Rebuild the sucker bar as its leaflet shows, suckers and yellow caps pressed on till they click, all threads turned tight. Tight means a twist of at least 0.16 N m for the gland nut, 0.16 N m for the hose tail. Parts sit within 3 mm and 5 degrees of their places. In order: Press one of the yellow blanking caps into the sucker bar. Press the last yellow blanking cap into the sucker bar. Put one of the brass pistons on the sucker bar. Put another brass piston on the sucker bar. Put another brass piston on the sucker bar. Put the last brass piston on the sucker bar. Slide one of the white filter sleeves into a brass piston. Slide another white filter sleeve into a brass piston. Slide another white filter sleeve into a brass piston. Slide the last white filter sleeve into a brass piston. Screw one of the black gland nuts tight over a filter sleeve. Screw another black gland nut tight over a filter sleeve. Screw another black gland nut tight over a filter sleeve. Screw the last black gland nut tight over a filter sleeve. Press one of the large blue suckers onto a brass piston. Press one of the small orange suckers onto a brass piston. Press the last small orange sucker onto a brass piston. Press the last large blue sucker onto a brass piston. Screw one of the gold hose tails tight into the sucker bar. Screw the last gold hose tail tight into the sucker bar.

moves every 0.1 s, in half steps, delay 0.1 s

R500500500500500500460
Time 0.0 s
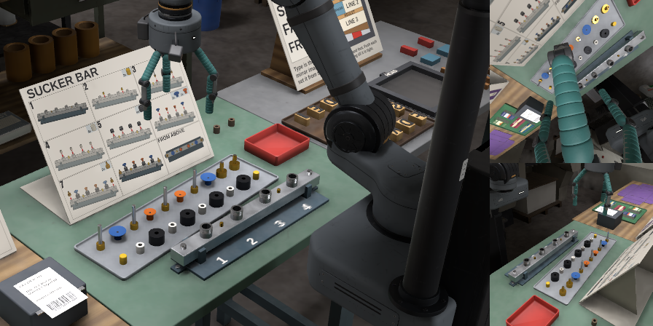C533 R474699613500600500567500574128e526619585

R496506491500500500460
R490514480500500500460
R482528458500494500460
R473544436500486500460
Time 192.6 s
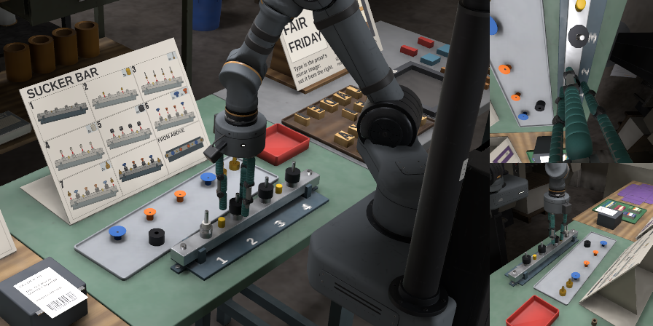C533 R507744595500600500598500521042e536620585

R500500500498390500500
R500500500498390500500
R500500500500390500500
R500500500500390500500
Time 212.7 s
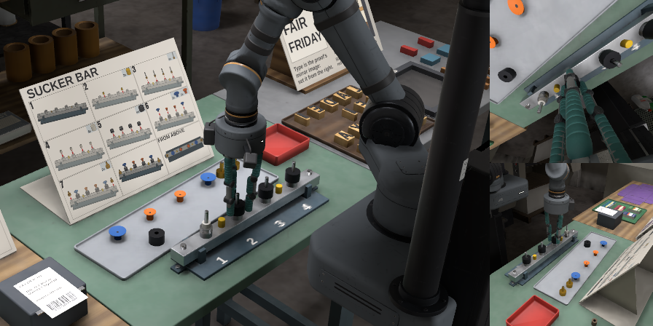C533 R507745595500600499557500582032e536620586

hold
hold
R500500500500500500500
hold
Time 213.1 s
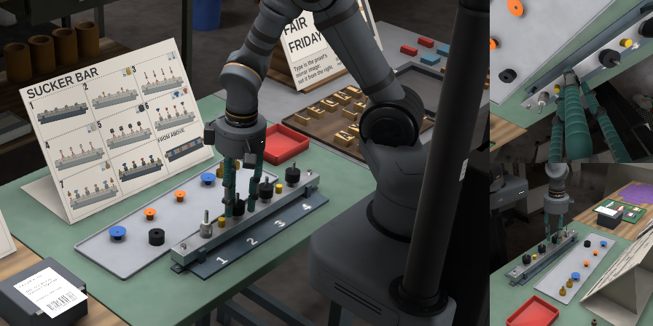C533 R507745595500600500558500582042e536620585

hold
R500484500
R500466500500498500500
R500458500500490500500
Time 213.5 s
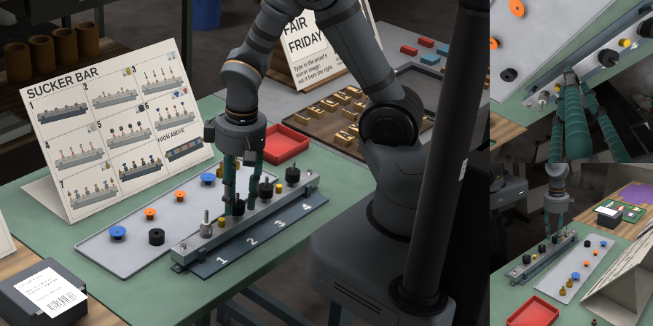C533 R507742595500600500558500582042e537620585

R500460500500482500500
R494464499500472500500
R490470498500466500500
R481480494500464498500
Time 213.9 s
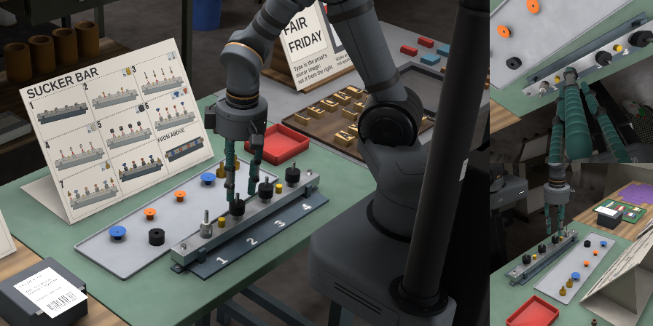C533 R507734595500600500544500590042e543615583

R473488493500464498504
R467494492500464500500
R467496492500464500500
R469496492500464500500
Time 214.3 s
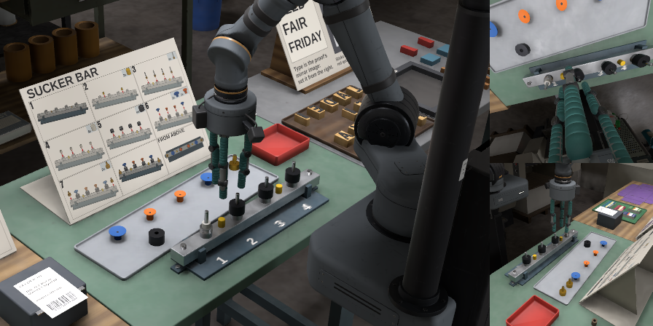C533 R501731593500600500518500598046e541615582

R469498492500464500500
R467498490500464500500
R467500490500464500500
R467500492500462500500
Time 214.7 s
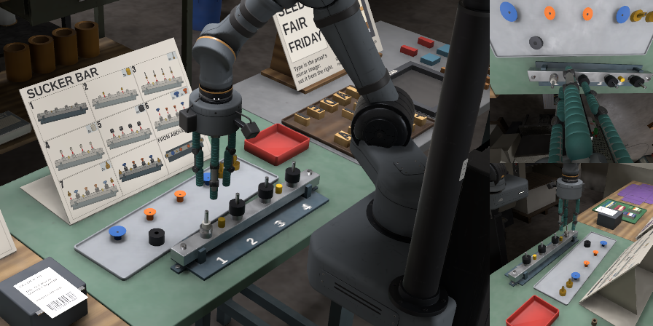C533 R494731591501600500490500600046e536617581

R467500492500462502500
R467502492500464502500
R467502492500464500500
R467504492500464500500
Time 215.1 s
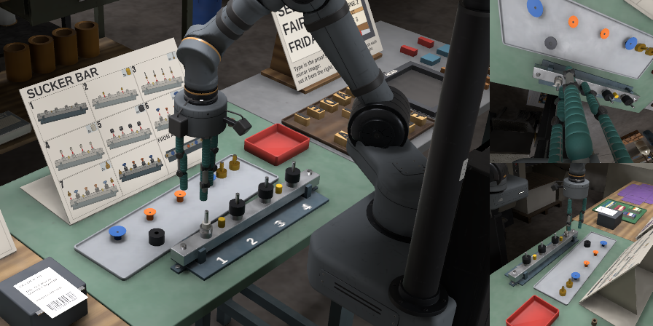C533 R488731590500600500466500594046e531619580

R467506490500464500500e480518498
R469508492500464500500
R471508492500464502500
R469512492500464502500
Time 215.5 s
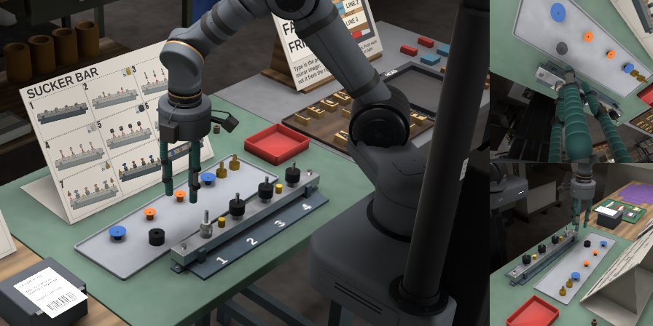C533 R480732588501600500439500579046e526622579

R469514490500464500500
R471516492500464500500
R475520493500464500500
R477522494500464502500
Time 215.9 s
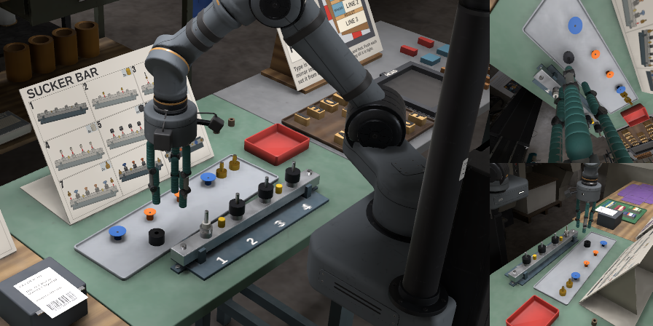C533 R474736586501600500420500560046e520626579

R477524494500464502500
R483526495500464500500
R484530497500464500500
R484540497500474502500
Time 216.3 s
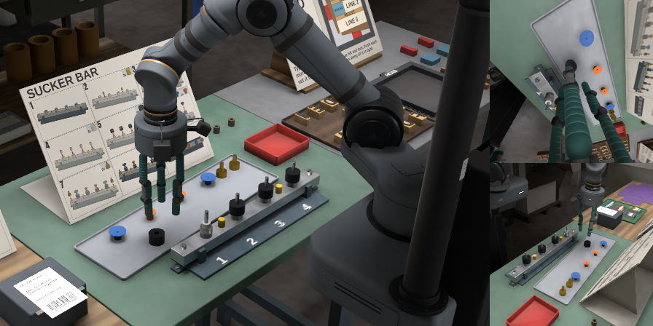C533 R470740585501600500408501539046e514630578

R488550498500488502500
R492548499
R496540499
R500524500
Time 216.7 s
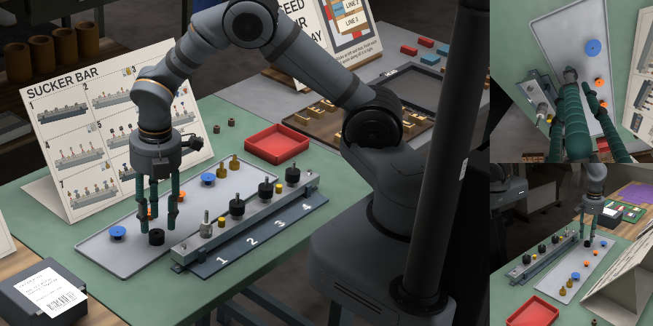C533 R467751585500600500404500527046e509636578

hold
hold
hold
hold
R498512498
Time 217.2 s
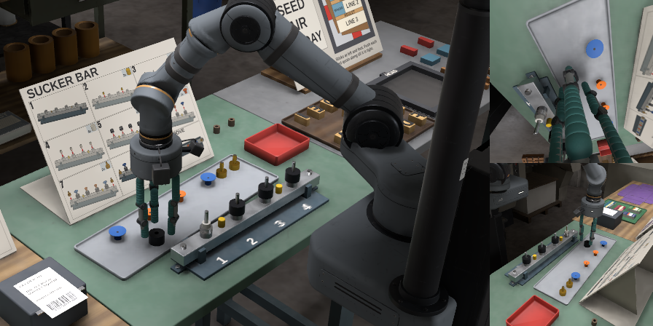C533 R467753585500600500404500527046e508637579

R498522498
R500526498
R500520500
R500512500
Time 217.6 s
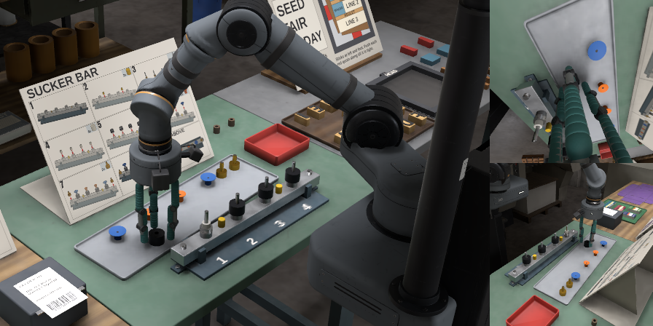C533 R467757584500600500404500527046e506640579

hold
hold
R502500500500498500476
hold
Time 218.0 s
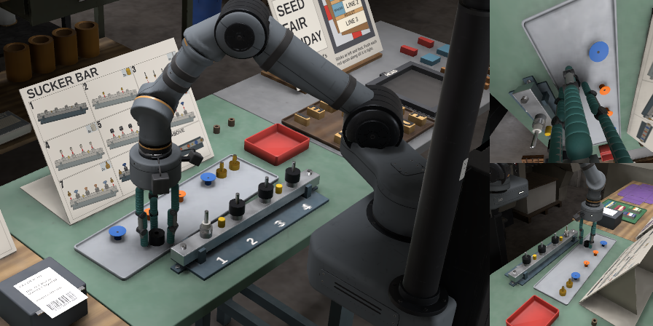C533 R467758584500600500404500527046e506641579

R500500500500500500500
hold
hold
hold
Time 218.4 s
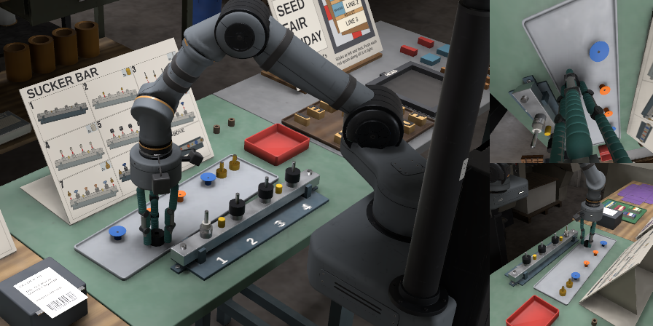C533 R467758584500600500404500527032e506641579

hold
hold
hold
hold
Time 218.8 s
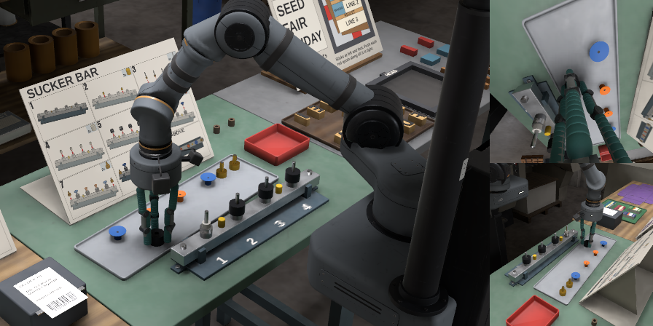C533 R467758584500600500404500527031e506641579

R500482500
R500464500
R502452500500492500500
R504452501500484498500
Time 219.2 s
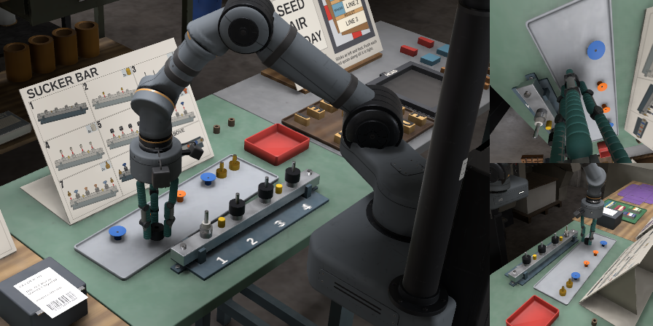C533 R467753584500600500403500526031e507638579

R504456499500474498500
R502460498500466500500
R504462499500464500500
R508462500500464498500
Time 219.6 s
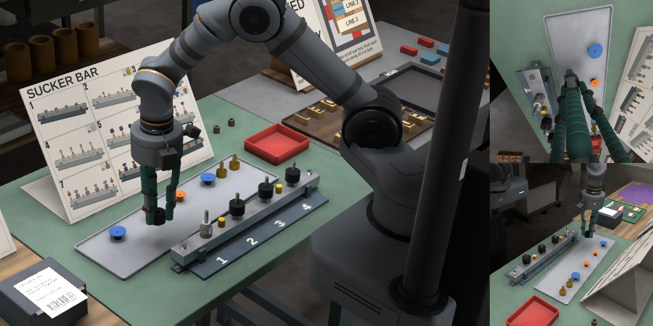C533 R468744584500600500400500505031e512632578

R509462498500462498500
R511464498500464500500
R513464496500464500500
R515464497498464500500
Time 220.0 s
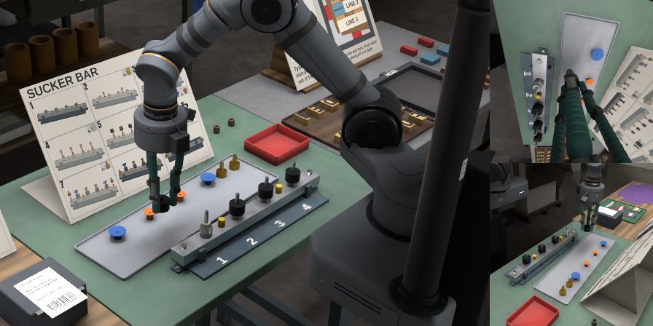C533 R470736584500600500402500478031e516627577

R517466495498462498500
R522470494500462498500
R525474495500462500500
R530478493500464500500
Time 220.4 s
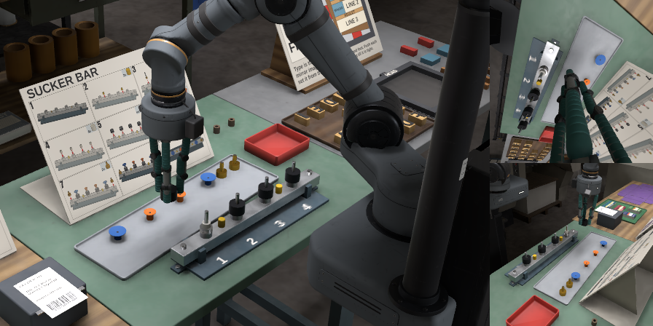C533 R474729583500600500413500451031e522623576

R534484492500464500500
R536490493500464498500
R538494491498462498500
R538498491498464498500
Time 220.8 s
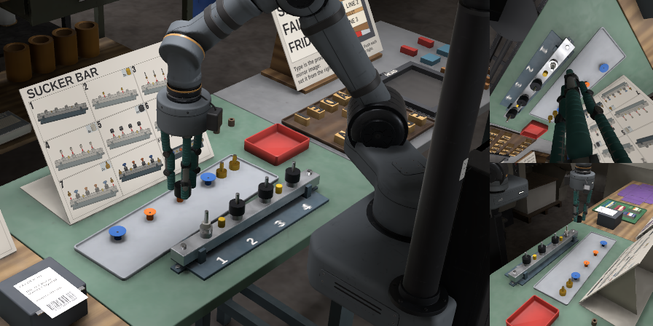C533 R481725581500600500430500429031e529619575

R540504491500470500500
R540508491500476500500
R534512492
R525518495
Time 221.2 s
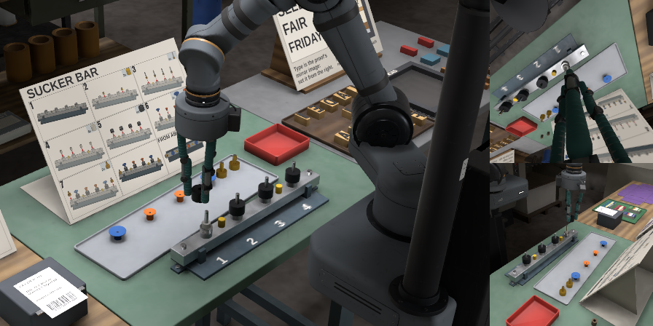C533 R490727579499600500446500416031e535616575

R513516496
R504512499
R500510500
R500510500
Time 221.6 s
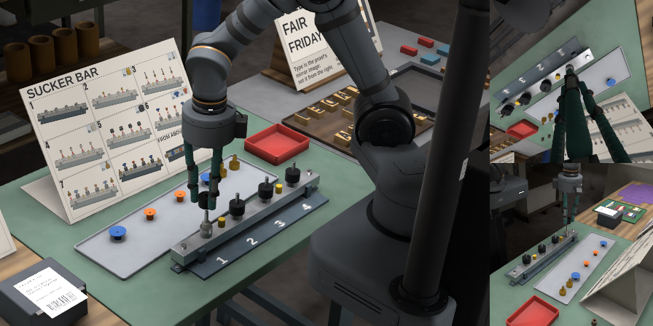C533 R492730578500600500446500416031e536616575

hold
R500502500500498500500
R500500500
hold
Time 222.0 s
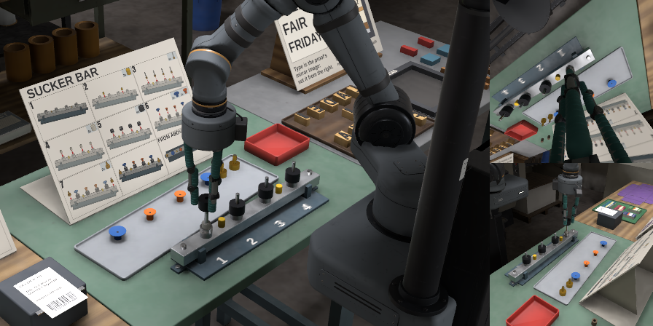C533 R492731578500600500447500415031e535617575

hold
R500516500
R500532500
R500538500
R500534500
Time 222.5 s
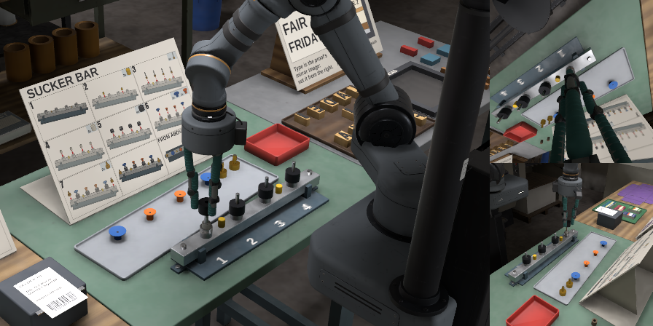C533 R492734578500600500447500415031e533618575

R502530500
R502526500
R500522500e491518502
R500518500
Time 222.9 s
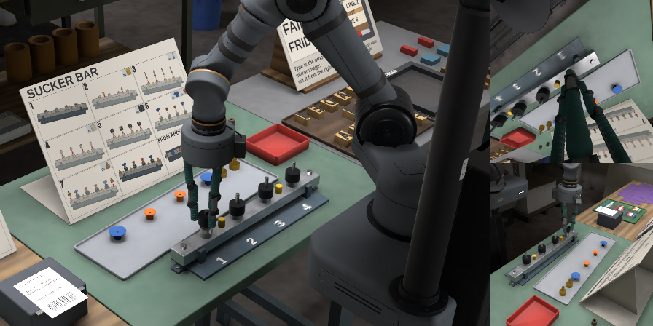C533 R492741578500600500447500415031e529621575

R500508500
hold
hold
R500504500500532500500
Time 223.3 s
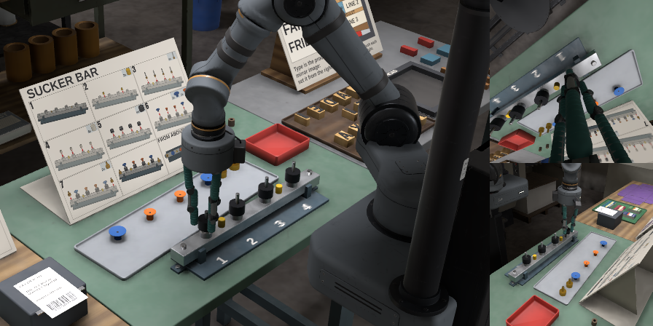C533 R492743578500600500447500415031e528623575

R500504500500566500500
R500502502500590502500
R500502502500602502500
R500502500500608500500
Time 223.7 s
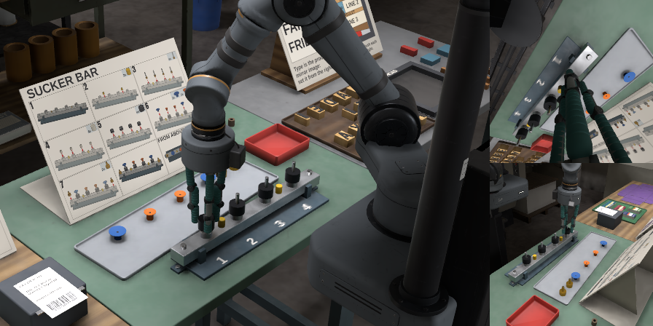C533 R492743578500600500418500443031e528623576

R500502500502608500500
R500502500502608500500
R500502500502610500500
R500502500502610500500
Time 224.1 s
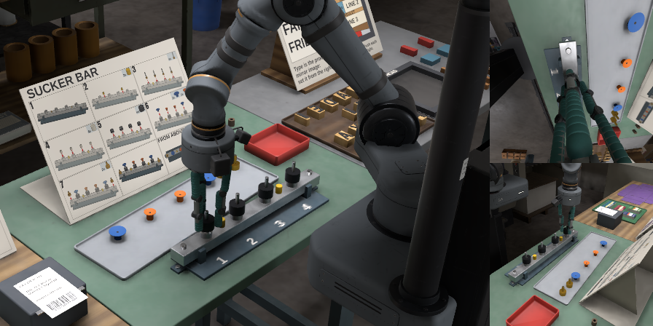C533 R492743578500600500402500520031e528623576

R500502500502610500500
R500502500502608500500
R500502500502608498500e502506498
R500502500502610498500
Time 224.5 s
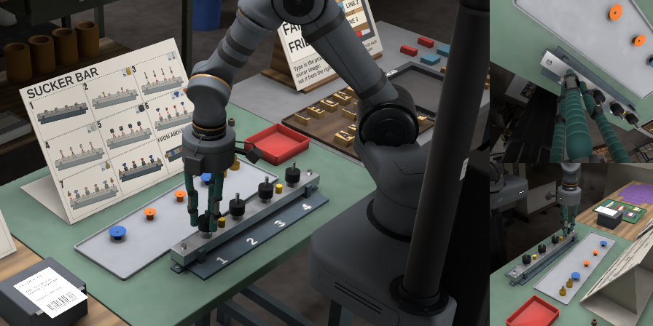C533 R492743578500600499447500585031e528623576

R500502500502608498500
R500502500502608498500
R500502500502608498500
R500502500502608498500
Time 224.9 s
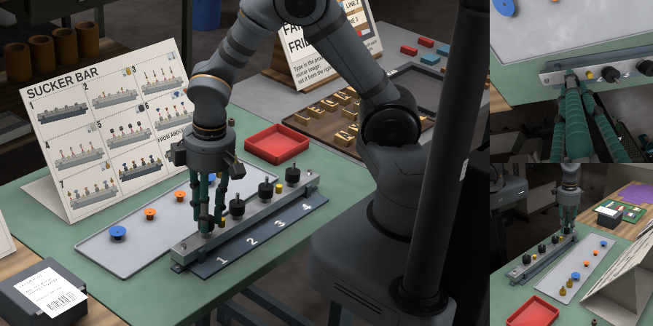C533 R492743578499600500524501597031e529623576

R500502500500608498500
R500502500500610498500
R500502500500608498500
R500502500500608498500
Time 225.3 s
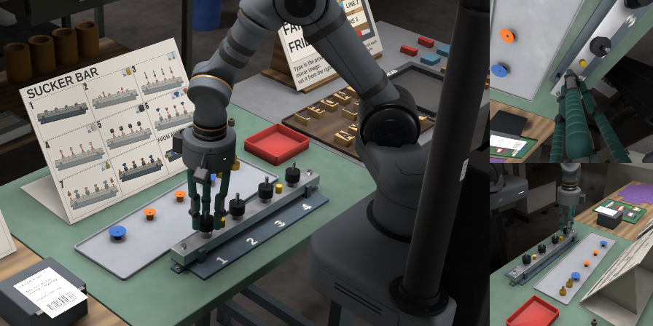C533 R492743578499600500587501549031e529623576

R500502502500608498500
R500502502500610498500
R500500502500608498500
R500500502500608498500e504502501
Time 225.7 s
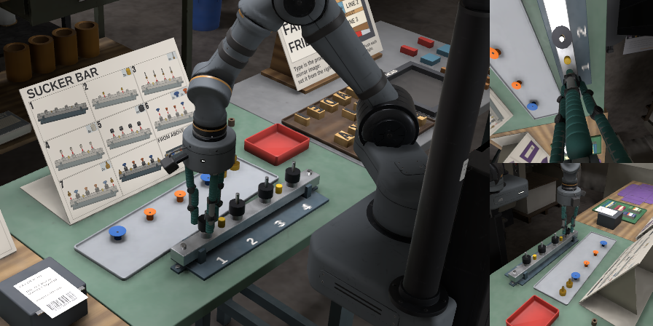C533 R492743578499600500596501471031e528623575

R500500502500608498500
R500500502500608500500
R500500502500604500500
R500500502500584500500
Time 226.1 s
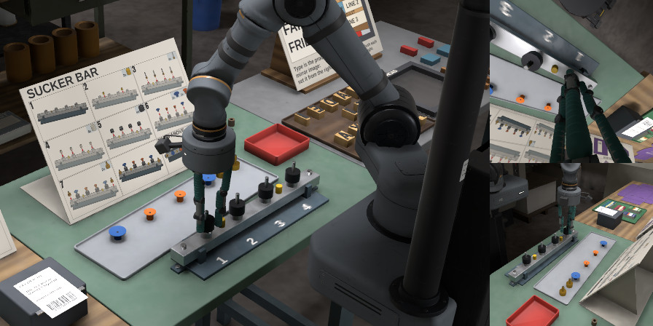C533 R492743578500600500545501411031e529623575

R500500502500558500510
R500500502500530500500
R500500500500510500500
hold
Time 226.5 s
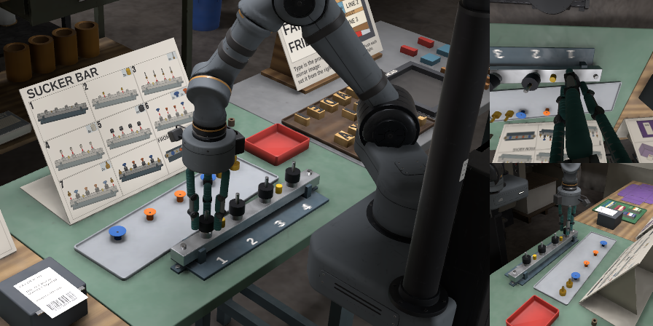C533 R492743578500600500501500400039e528623575

R500500498500494500500
R500500500500468500500
R500500500500436500500
R500500500498412500500
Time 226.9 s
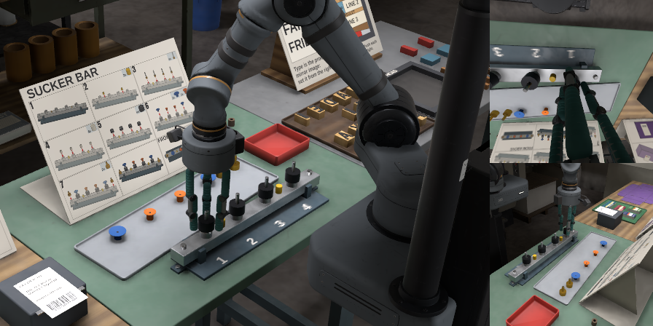C533 R492743578500600500510500401042e528623575

R500500500498396498500
R500500500500390500500
R498500500500388500500
R500500500500390500500
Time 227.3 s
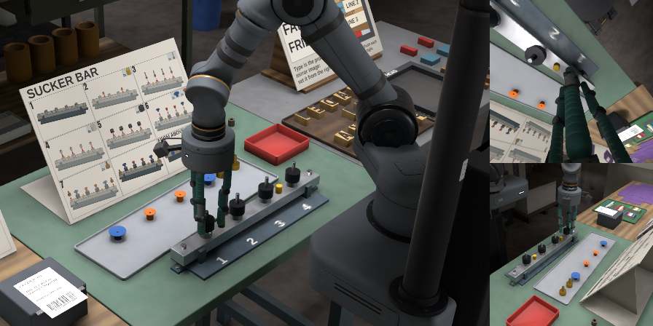C533 R492743578500600500574500432042e528623575

R500500500500390500500
R500500500500390500500
R500500500498390500500
R500500500498390500500
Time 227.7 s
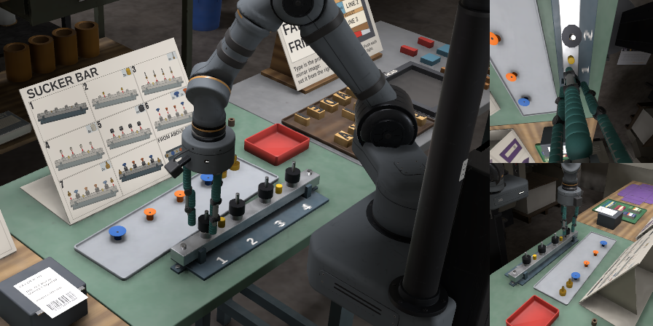C533 R492743578500600501600500509042e528623575

R500500502500388500500
R500500500500390500500e508506501
R500500500500390500500
R502500500498390500500
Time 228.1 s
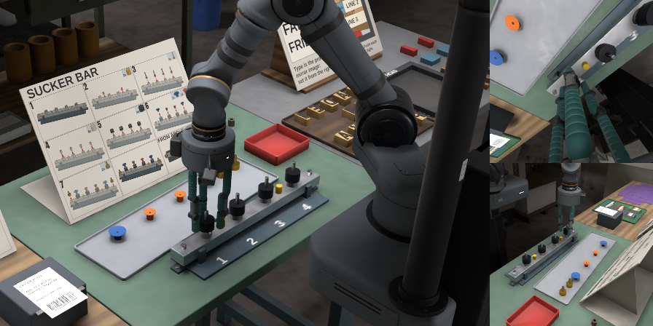C533 R492743578500600500569500572042e528623575

R498500500498388500500
R498502500500388500500
R500500500500390500500
R502500500500390500500
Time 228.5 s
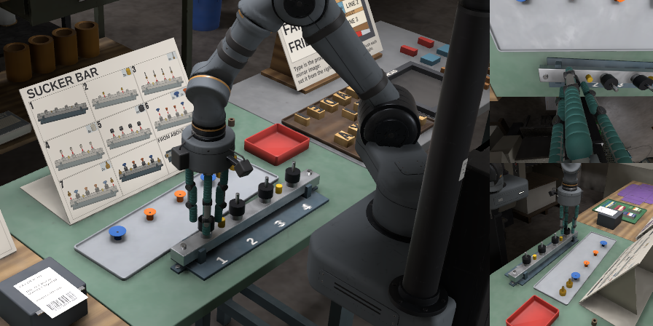C533 R492744578500600500483500599042e529623576

R500500500500390500500
R500500500500390498500
R500500500500390498500
R500500500500390500500
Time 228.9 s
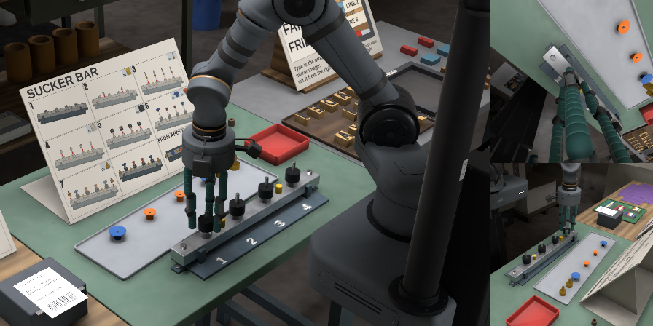C533 R492743578500600500416500554042e528623575

R500500500500390500500
R500500500500392500500
R500500500500390500500
R500500500500390500500
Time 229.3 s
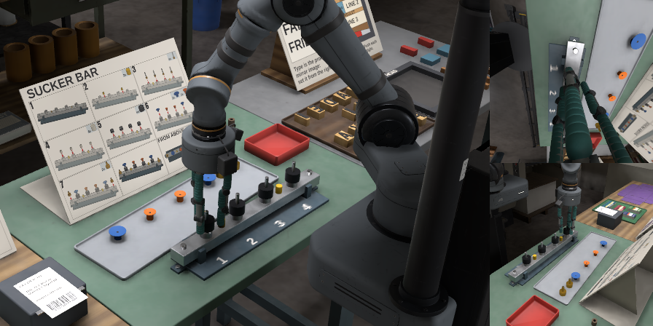C533 R492743578500600500403500476042e528623575

R500500500500394500500
R500500500500414500500
R500500500500440500500
R500500500500468500500
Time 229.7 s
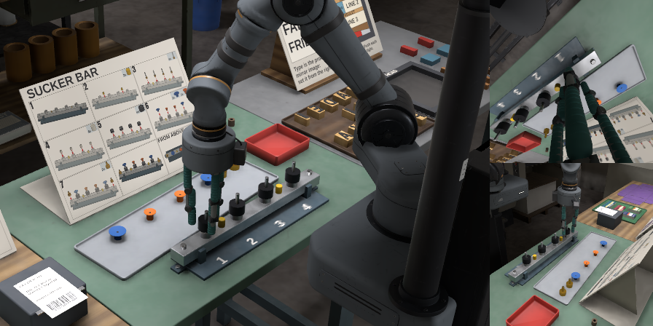C533 R492743578500600500445500416042e528623575

hold
hold
R500500500500502500481
hold
